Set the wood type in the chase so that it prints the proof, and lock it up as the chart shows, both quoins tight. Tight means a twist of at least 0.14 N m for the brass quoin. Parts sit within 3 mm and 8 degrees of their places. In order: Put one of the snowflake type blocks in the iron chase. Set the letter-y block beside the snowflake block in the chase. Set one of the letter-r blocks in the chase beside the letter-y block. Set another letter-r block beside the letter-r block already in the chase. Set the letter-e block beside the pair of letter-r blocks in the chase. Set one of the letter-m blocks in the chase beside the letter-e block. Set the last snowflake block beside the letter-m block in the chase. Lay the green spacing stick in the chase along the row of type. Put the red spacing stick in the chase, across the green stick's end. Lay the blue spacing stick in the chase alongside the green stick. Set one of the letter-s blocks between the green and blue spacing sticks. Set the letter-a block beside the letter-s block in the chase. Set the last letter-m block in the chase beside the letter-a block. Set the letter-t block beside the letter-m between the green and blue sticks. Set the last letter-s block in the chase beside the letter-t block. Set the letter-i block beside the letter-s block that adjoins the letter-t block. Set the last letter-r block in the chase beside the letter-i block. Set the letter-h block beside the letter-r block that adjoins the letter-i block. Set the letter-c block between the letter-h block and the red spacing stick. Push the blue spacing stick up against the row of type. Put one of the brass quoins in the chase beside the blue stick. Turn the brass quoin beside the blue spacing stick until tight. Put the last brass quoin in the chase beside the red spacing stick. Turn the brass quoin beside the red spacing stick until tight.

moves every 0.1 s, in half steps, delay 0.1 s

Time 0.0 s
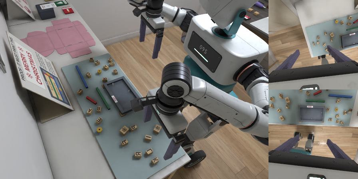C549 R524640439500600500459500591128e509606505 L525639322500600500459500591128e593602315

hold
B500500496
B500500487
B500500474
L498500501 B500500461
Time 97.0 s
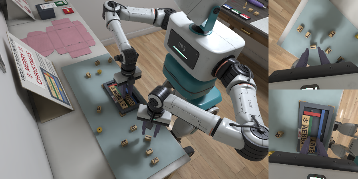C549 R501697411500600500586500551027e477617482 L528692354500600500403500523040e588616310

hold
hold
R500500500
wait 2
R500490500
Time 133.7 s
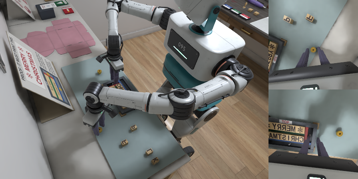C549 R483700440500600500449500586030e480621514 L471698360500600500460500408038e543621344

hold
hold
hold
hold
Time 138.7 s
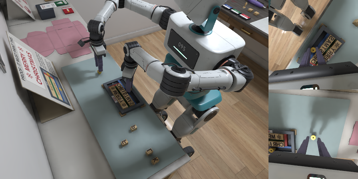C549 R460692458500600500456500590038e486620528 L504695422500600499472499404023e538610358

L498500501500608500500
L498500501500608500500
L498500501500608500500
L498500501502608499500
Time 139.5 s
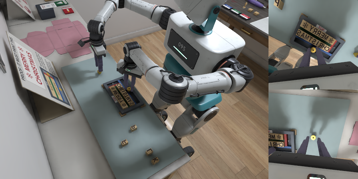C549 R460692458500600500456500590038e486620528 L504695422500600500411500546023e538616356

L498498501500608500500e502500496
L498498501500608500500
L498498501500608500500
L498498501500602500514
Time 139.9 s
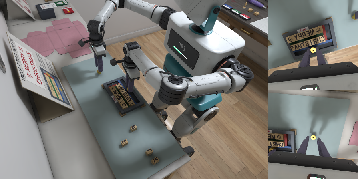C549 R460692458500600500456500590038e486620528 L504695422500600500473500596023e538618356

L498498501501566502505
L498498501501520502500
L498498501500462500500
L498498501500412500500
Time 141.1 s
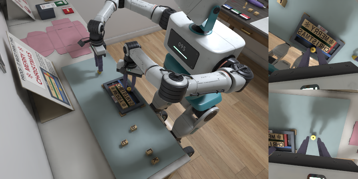C549 R460692458500600500456500590038e486620528 L504695422500600500402500518028e538615357

L502500499500390500500
L500500500500388500500
L500500500500388500500
L500500500500388500500
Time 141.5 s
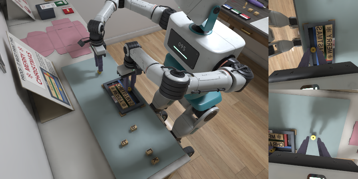C549 R460692458500600500456500590038e486620528 L504695422500600500421500438028e538612357

L500500500500388500500e503476507
L500500500501388502500
L500498500501388502500
L500500500500388500500
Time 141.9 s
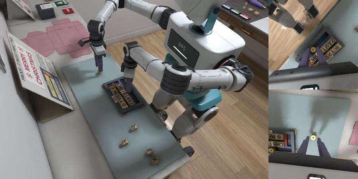C549 R460692458500600500456500590038e486620528 L504695422500600500495500400028e539608359

L500500500500390500500
L500500500500390500500
L500500500500388500500
L500500500500394500491
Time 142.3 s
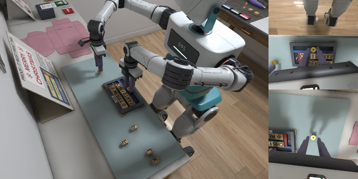C549 R460692458500600500456500590038e486620528 L504695422500600500572500430028e539604360

L501500502502432499500
L500500500500472500500
L499500498500492500500
hold
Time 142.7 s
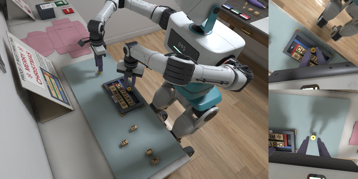C549 R460692458500600500456500590038e486620528 L504695422500600500597500476024e540601362

hold
hold
hold
L499500498500548500500
L499500498500594500500
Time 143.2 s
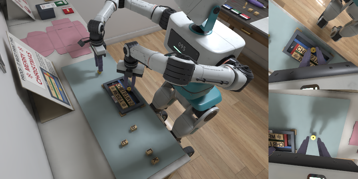C549 R460692458500600500456500590038e486620528 L504695422500600500596500472023e540601362

L499500498500610500500
L497500500498612501500
L497498500498612501500
L497498500501612502500
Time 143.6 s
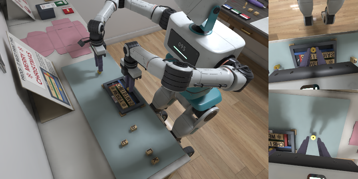C549 R460692458500600500456500590038e486620528 L504695422500600500553499415023e539606360

L497498500501612502500
L497498500500612500500
L498498501500612500500
L498498501501612502500e499510496
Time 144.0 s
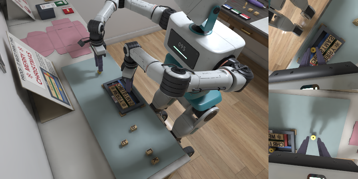C549 R460692458500600500456500590038e486620528 L504695422500600499461500408023e538610358

L498498501501612502500
L498498501500612500500
L498498501500612500500
L498498501500612500500
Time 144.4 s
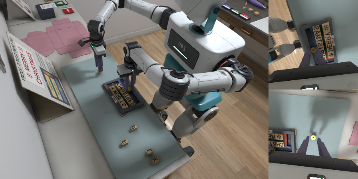C549 R460692458500600500456500590038e486620528 L504695422500600500405500469023e538613357

L498498501500612500500
L498498501502610499500
L498498501502610499500
L498498501500612500500
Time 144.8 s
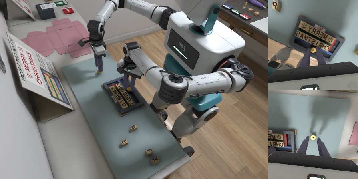C549 R460692458500600500456500590038e486620528 L504695422500600500414500551023e538616356

L498498501501612502500
L498498501501612502500e502500496
L500498500500612500500
L500498500500606500514
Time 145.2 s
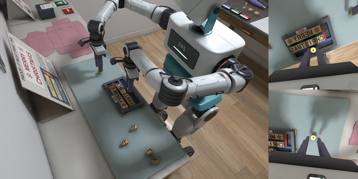C549 R460692458500600500456500590038e486620528 L504695422500600500482500598023e538618355

L500498500500568500505
L500498500498520501500
L500498500498462501500
L501500502500414500500
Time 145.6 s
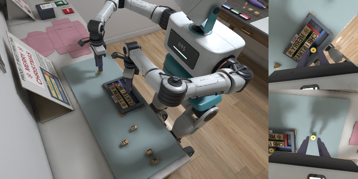C549 R460692458500600500456500590038e486620528 L504695422500600500517500598037e538619356

L500502500500392500500
L500500500500388500500
L500500500502388499500
L502500499502388499500
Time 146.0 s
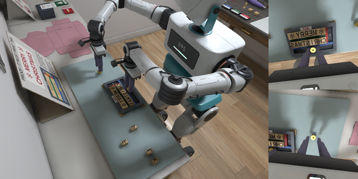C549 R460692458500600500456500590038e486620528 L504695422500600500450500587028e538618356

L500500500500388500500
L500500500500388500500e501482504
L500500500500388500500
L500500500500388500500
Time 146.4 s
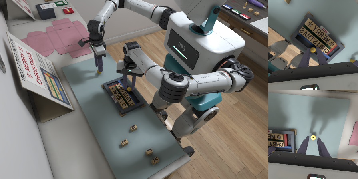C549 R460692458500600500456500590038e486620528 L504695422500600500400500508028e538615356

L500500500500388500500
L500500500500388500500
L501500502500388500500
L500500500500388500500
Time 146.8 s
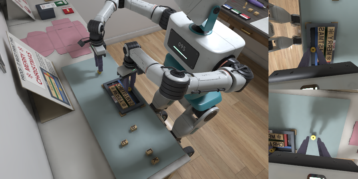C549 R460692458500600500456500590038e486620528 L504695422500600500428500430028e538612357

L500500500500390500500
L500500500500390500500
L500500500498388501500e503474510
L500500500500388500500
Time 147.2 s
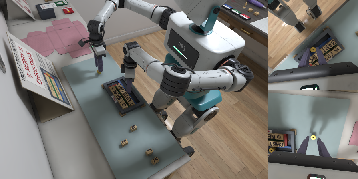C549 R460692458500600500456500590038e486620528 L504695422500600500505500400028e539609358

L500500500500388500500
L500500500500388500500
L500498500500388500500
L500500500500396500491
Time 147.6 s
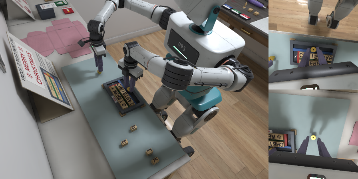C549 R460692458500600500456500590038e486620528 L504695422500600500579500439028e539604360

L500500500500432500500
L500500500500480500500
L502500499500540500500
L500500500500588500500
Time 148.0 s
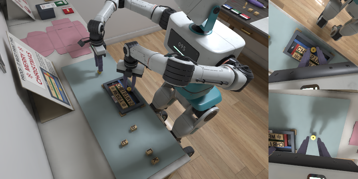C549 R460692458500600500456500590038e486620528 L504695422500600500595500469024e540602362

L498500501500608500500
L498500501500612500500
L498500501500612500500
L498500501500612500500
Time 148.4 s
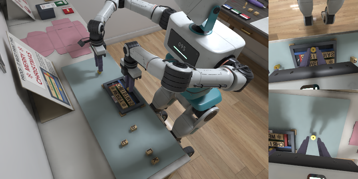C549 R460692458500600500456500590038e486620528 L504695422500600500553499415023e539606359

L500500500501612502500
L500500500503610500500
L500500500500610500500e499512496
L500500500500612500500
